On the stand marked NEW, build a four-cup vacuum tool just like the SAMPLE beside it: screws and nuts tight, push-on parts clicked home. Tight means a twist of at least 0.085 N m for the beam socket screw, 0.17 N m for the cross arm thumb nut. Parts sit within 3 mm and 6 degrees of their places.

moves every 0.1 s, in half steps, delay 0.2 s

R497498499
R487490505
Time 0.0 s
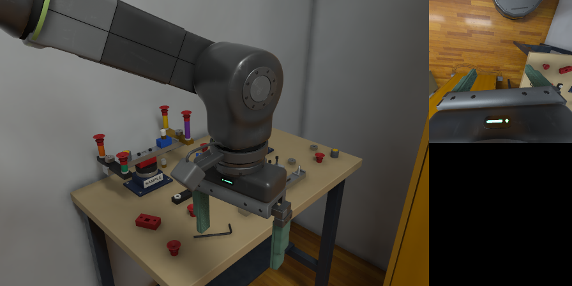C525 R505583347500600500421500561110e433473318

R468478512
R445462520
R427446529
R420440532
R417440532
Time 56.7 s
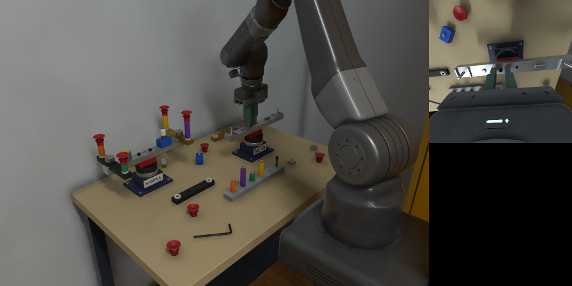C525 R528613521500600500574500567019e542488458

R500500497500454500500
R500498500500414500500
R500498500500394500500
R500498497500390500500
R500498497500390500500
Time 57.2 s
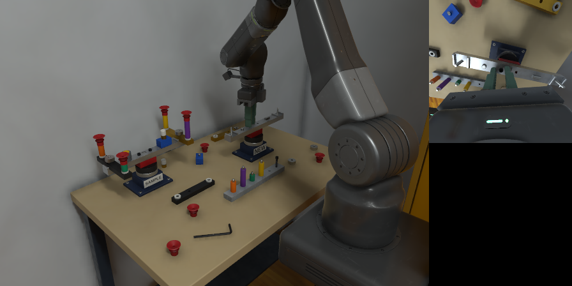C525 R528613522500600500539500592019e542488458

R500498497500392500500
R500500497500392500500
R500500497500390500500
R500498500500390500500
R500498500500390500500
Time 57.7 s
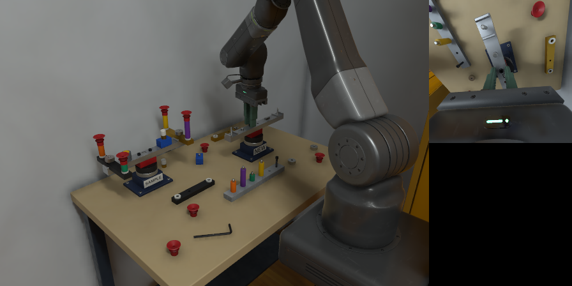C525 R528613521500600500441500581019e542488458

R500498497500390500500
R500498497500390500500
R500498497500392500500
R502500499500392500500
R502500499500390500500
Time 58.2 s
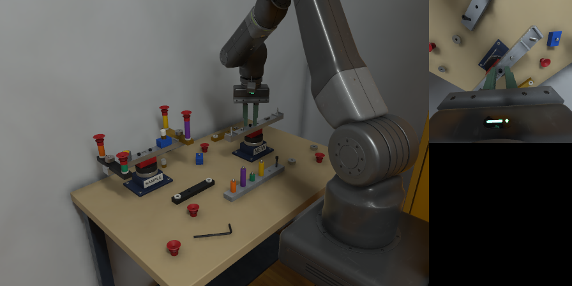C525 R528613522500600500400500491019e542488458

R499498498500390500500
R499498498500390500500
R500498497500390500500
R500498497500390500500
R500498497500392500500
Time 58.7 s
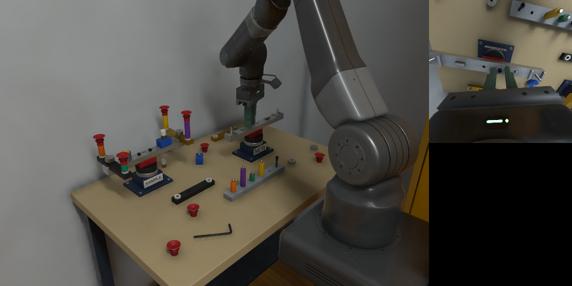C525 R528613522500600500456500410019e542489458

R502498499500392500500
R502500499500390500500
R500500497500390500500
R499498498500390500500
R499498498501390502500
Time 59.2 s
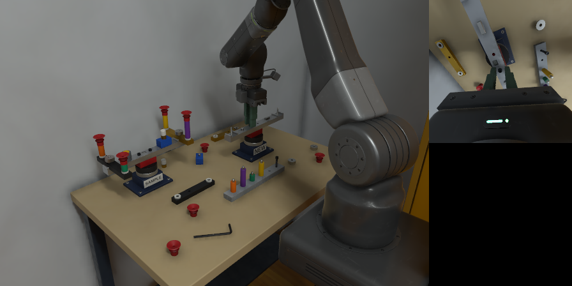C525 R528614522500600500554500416019e542489458

R500498497501392502500
R502498499500392500500
R502498499500398500500
R500500497500436500500
R500498497500476500500
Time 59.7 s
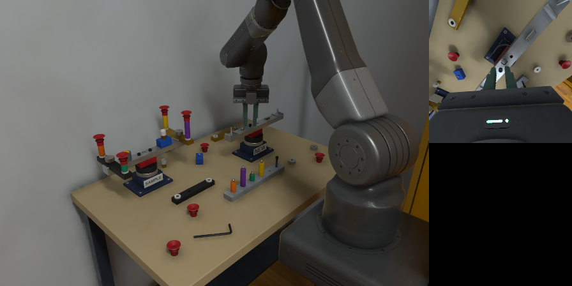C525 R528613522500600500600500502019e542489458

hold
R499498498500500500481
hold
hold
hold
hold
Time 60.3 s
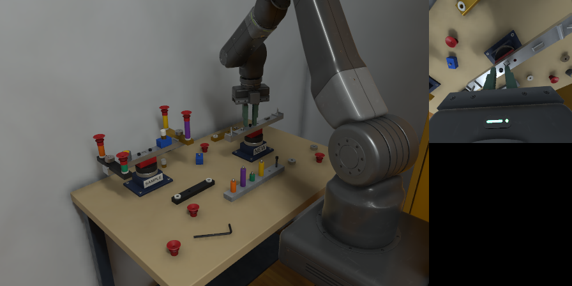C525 R528613522500600500598500522019e542489458

hold
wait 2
R500500497501546502500
R500500497501592502500
R500500497500610500500
R500500497500610500500
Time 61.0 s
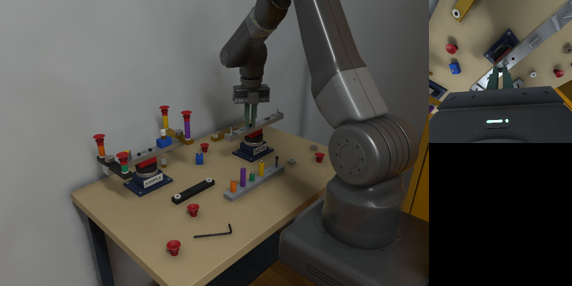C525 R528613522500600500600500498009e542489458

R500500497500610500500
R500500497500610500500
R500500497500608500500
R500500497500608500500
R500500497500610500500
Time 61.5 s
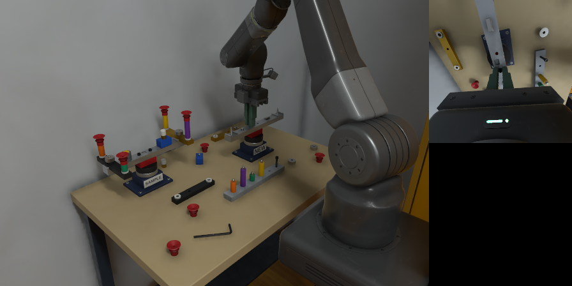C525 R528613522500600500550500413009e542489458

R500500497500610500500
R500500497500610500500
R499500496500610500500
R499500496500610500500
R499500496500610500500
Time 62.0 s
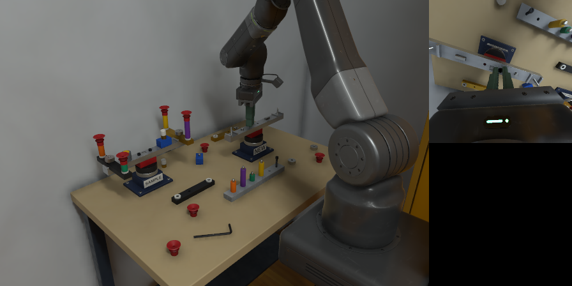C525 R528613522500600500452500412009e542489458

R501500494498608501500
R501500494498608501500
R499500496500610500500
R499500496500610500500
R499500496498610501500
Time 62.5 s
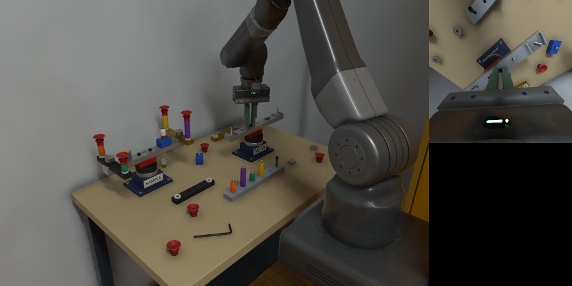C525 R528614522500600500400500496009e542489458

R499500496498610501500
R499500496500610500500
R499500496500608500500
R499500496500608500500
R499500496500610500500
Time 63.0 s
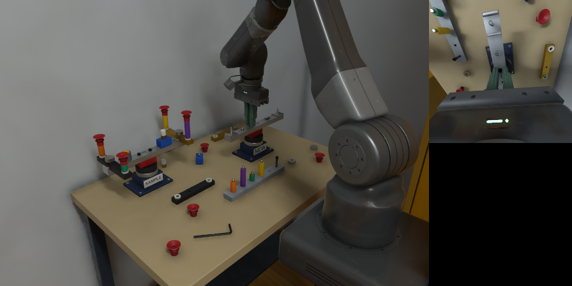C525 R528614522500600500445500584009e542489458

R499500496500610500500
R498500497500610500500
R498500497500610500500
R498500497500602500510
R498500497500564500500
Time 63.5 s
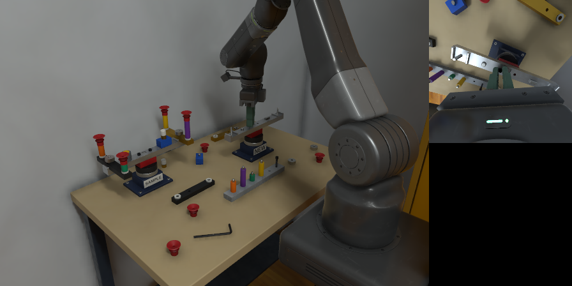C525 R528614522500600500543500590009e542489458

hold
hold
R502496499501492502500
R502496499501454502500
R500498497500414500500
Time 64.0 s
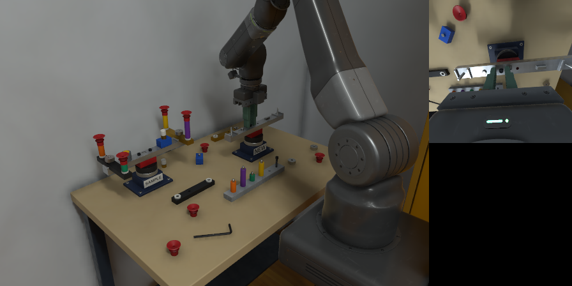C525 R528614522500600500574500568019e541489459

R500500497500394500500
R500498497500390500500
R502498499500390500500
R499498498500390500500
R499498498500392500500
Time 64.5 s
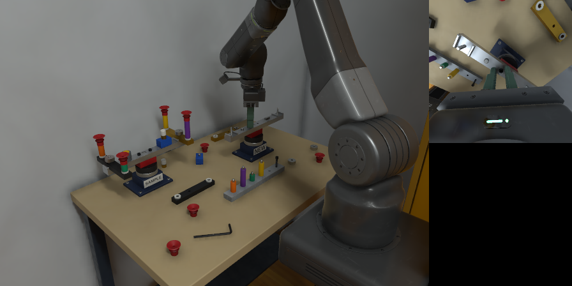C525 R528614522500600500499500600019e542489458

R500498497500392500500
R502498499500390500500
R502498499498390501500
R500500497498390501500
R500500497500390500500
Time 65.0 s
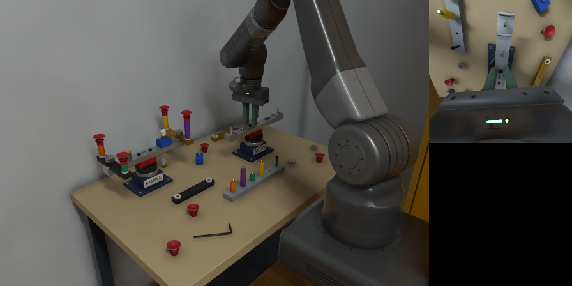C525 R528614522500600500414500551019e542489458

R500498497500390500500
R500498497500390500500
R500498497501392502500
R500498497501392502500
R502498499500390500500
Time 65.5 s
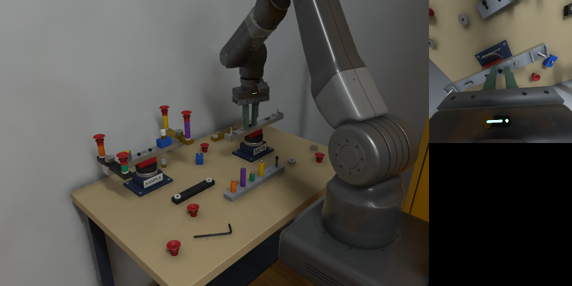C525 R528614522500600499412500452019e542489458

R500498500500390500500
R499498498500390500500
R500498497500390500500
R500500497500390500500
R502500499501392502500
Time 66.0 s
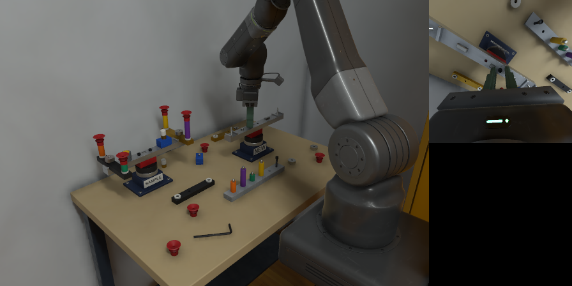C525 R528614522500600499496499400019e542489458

R500498497501392502500
R500498497500390500500
R500498497500390500500
R500498500500390500500
R502498499501390502500
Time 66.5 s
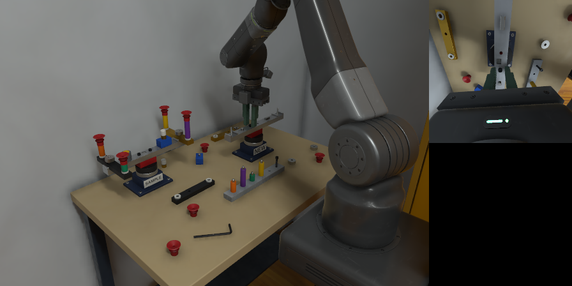C525 R528614522500600499583500445019e542489458

R500498497501398502500
R500498497500436500500
hold
hold
R500498497501500502481
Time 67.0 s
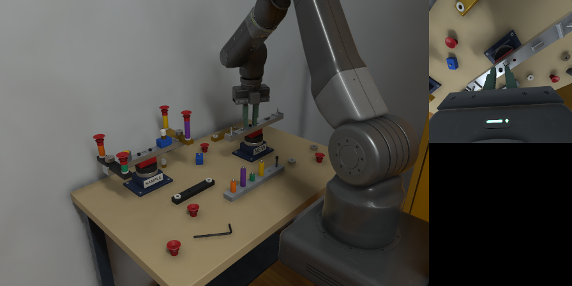C525 R528614522500600499598500521019e542489458

hold
hold
hold
hold
hold
hold
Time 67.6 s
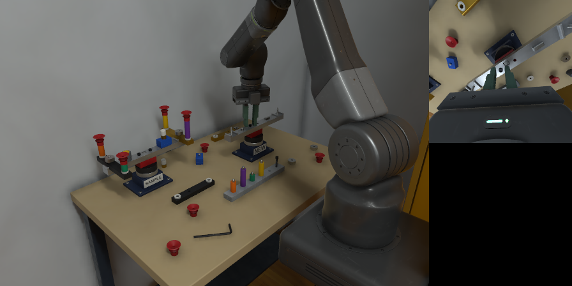C525 R528614522500600500598501521019e542489458

hold
hold
hold
R499500498500546500500
R499500498500592500500
R499500498500608500500
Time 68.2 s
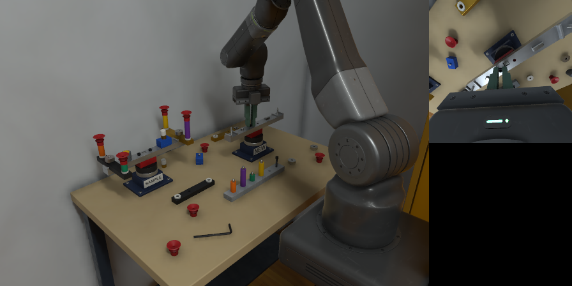C525 R528614522500600500598500517008e542489458

R500500497500610500500
R500500497500610500500
R500500497499610498500
R500500497499610498500
R500500497500610500500
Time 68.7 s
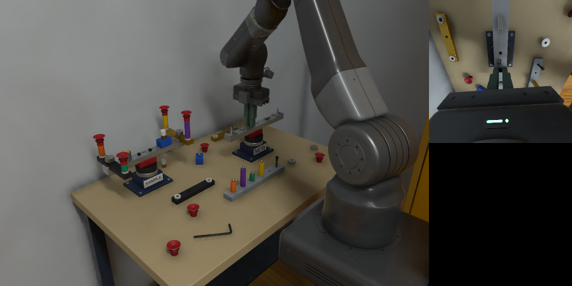C525 R528614522500600500567500426008e542489458

R500500497500610500500
R500500497500610500500
R502500496500608500500
R502500496500608500500
R501500494500610500500
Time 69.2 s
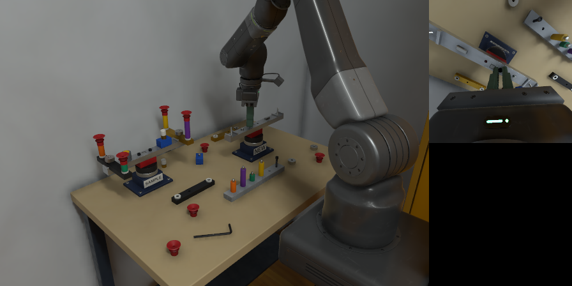C525 R528614522500600500471500404008e542489458

R501500494499610498500
R501500494497610500500
R501500494498610501500
R501500494500610500500
R501500494500610500500
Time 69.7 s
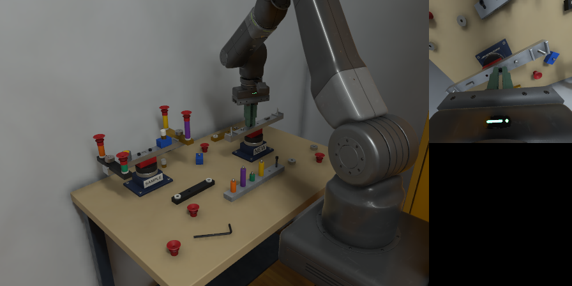C525 R528614522500600500403500476008e542489458

R499500496498610501500
R498500494498608501500
R498500494500608500500
R498500494500610500500
R498500494500610500500
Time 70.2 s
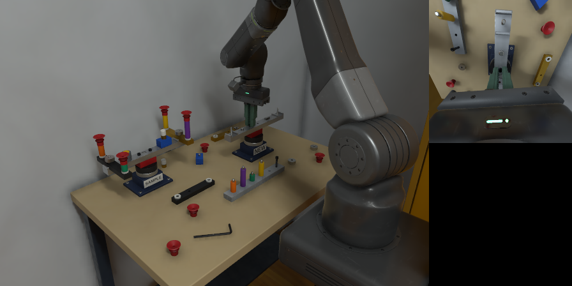C525 R528614522500600500429500570008e542489459

R499500496498610501500
R498500497498610501500
R498500497500610500500
R498500497500608500500
R498500497500602500511
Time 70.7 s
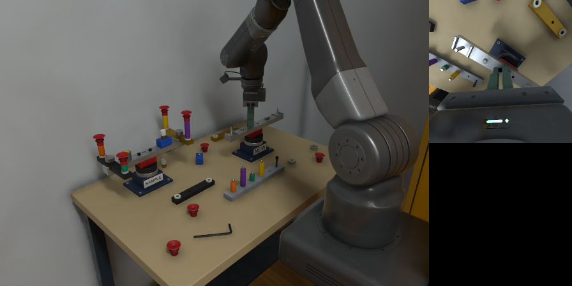C525 R528614522500600500524500597008e542489459

R498500497500564500500
R498500497500522500500
hold
hold
hold
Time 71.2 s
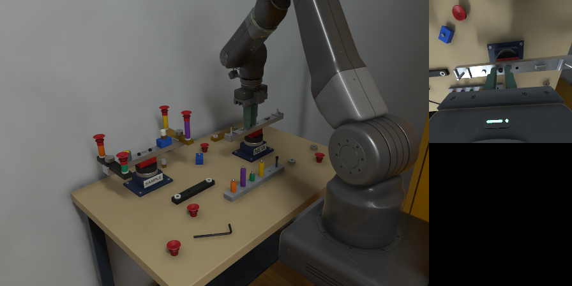C525 R528614522500600499574500567019e542489459

R502496499501492502500
R502498499501454502500
R500498497500414500500
R500498497500396500500
R499498498500392500500
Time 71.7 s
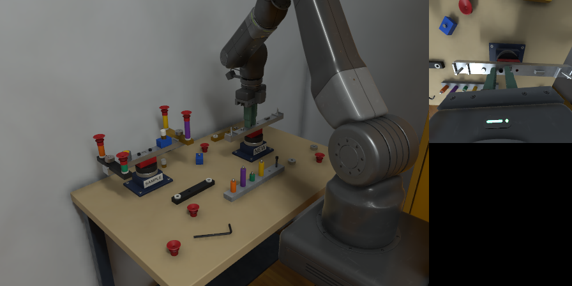C525 R528614522500600500556500583019e542489458

R502498499500390500500
R502500499500390500500
R500498497500390500500
R500498497500390500500
R500498497501390502500
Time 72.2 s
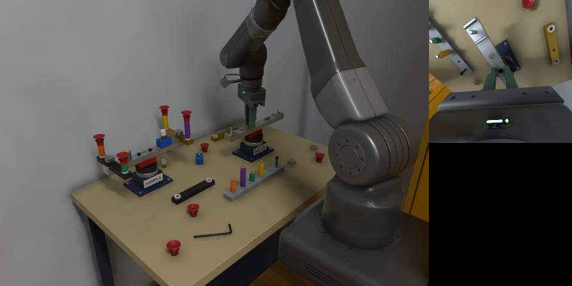C525 R528614522500600500459500591019e542489459

R500500497498390501500
R499498498500390500500
R500498500500392500500
R502498499500392500500
R500500497500390500500
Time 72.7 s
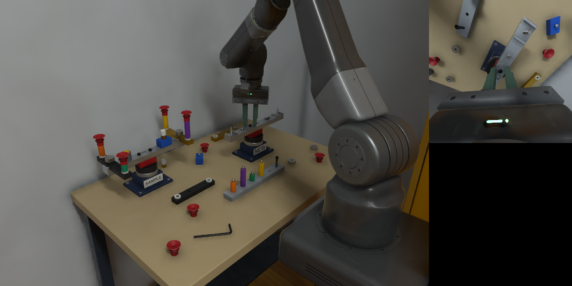C525 R528614522500600500401500512019e542489459

R500498497500390500500
R500498497500390500500
R502498499500390500500
R500498497500390500500
R499498498501392502500
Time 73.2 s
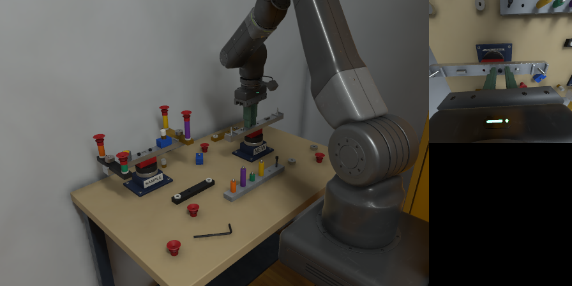C525 R528614522500600500439500421019e542489459

R499498498501392502500
R502498499500390500500
R502498499500390500500
R500500497500390500500
R500500497500390500500
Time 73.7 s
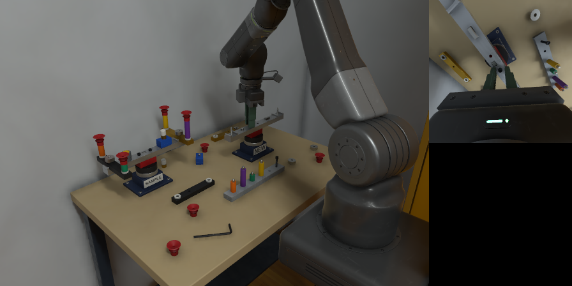C525 R528614522500600500536500407019e542489458

R500498497500390500500
R500498497501392502500
R500498497501392502500
R502498499500398500500
R500498500500436500500
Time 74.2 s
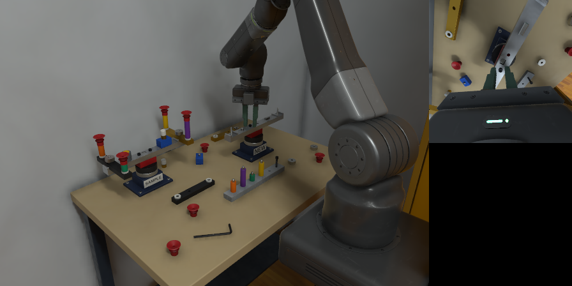C525 R528614522500600500598500482019e542489458

R499500498500476500500
R500498497
R500498497500500500481
hold
hold
hold
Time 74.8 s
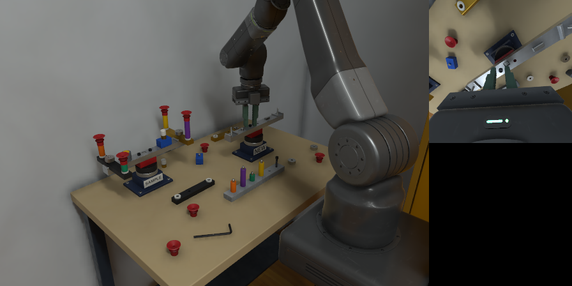C525 R528614522500600499598500522019e542489459

hold
hold
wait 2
R500498497500546500500
R500498497500592500500
R500498497500608500500
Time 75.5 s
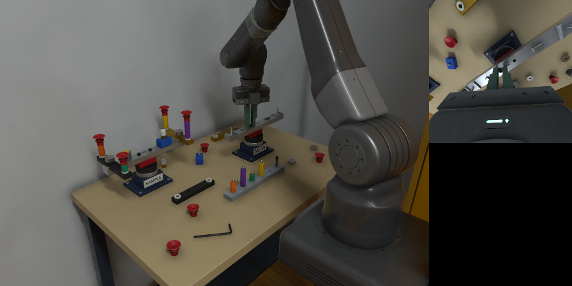C525 R528614522500600499598500517009e542489459

R500498497500608500500
R500498497500610500500
R500498497502610499500
R500498497502610499500
R500498497500610500500
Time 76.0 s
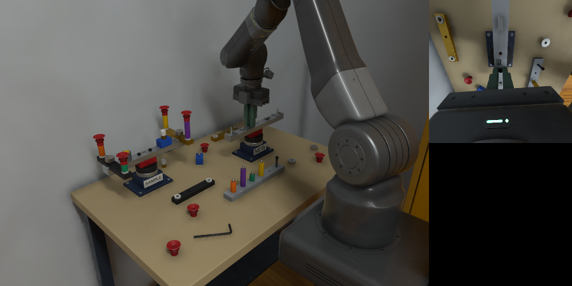C525 R528614522500600500567500426009e542489459

R500498497500610500500
R500498497500610500500
R500498497500608500500
R499498496500608500500
R499498496498610501500
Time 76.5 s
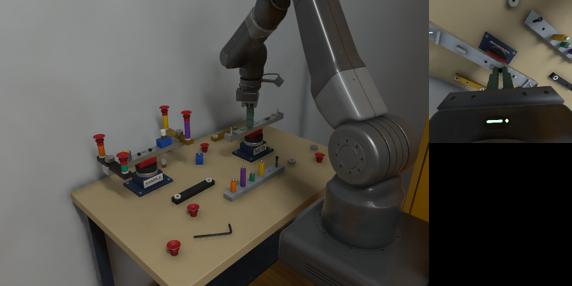C525 R528614522500600500471500404009e542489458

R499498496498610501500
R501498494500610500500
R501498494500610500500
R499498496500610500500
R499498496498610501500
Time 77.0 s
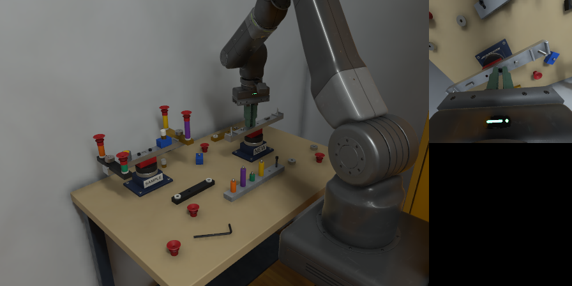C525 R528614522500600500403500476009e542489458

R499500496498610501500
R499500496500608500500
R499498496500608500500
R499498496498610501500
R499498496498610501500
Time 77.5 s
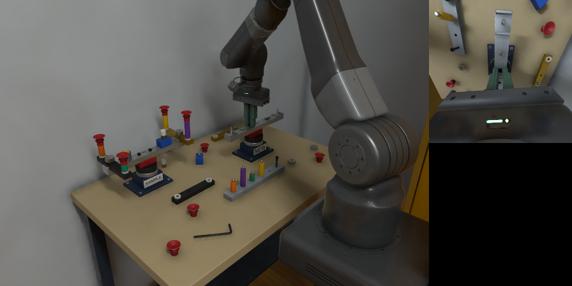C525 R528614522500600500429500570009e542489459

R499500496500610500500
R499500496500610500500
R498500497500610500500
R498500497500610500500
R498498497500602500510
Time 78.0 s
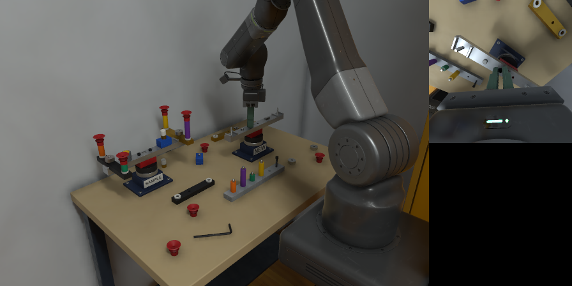C525 R528614522500600500524500597009e542489459

R498498497500564500500
hold
R500500497
R502500499500492500500
R502498499500454500500
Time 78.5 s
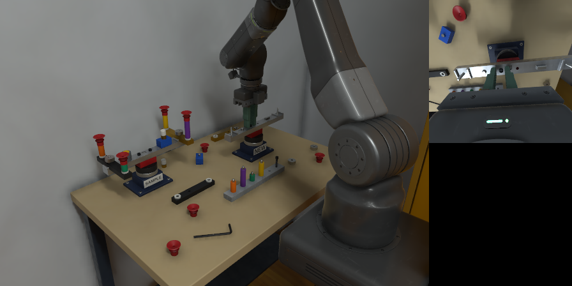C525 R528614522500600500574500567019e542489459

R500498497500414500500
R500498497500394500500
R499498498501390502500
R499498498501390502500
R500498497500390500500
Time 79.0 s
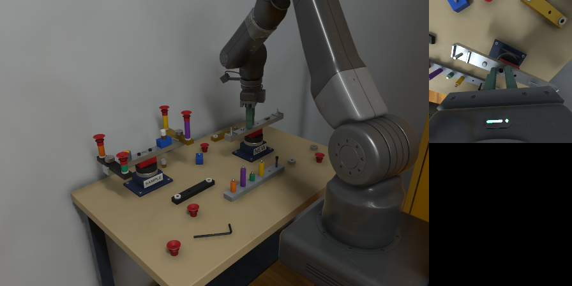C525 R528614522500600500519500598019e541489459

R500498497500390500500
R502498499500390500500
R502498499500392500500
R500500497500392500500
R500500497500390500500
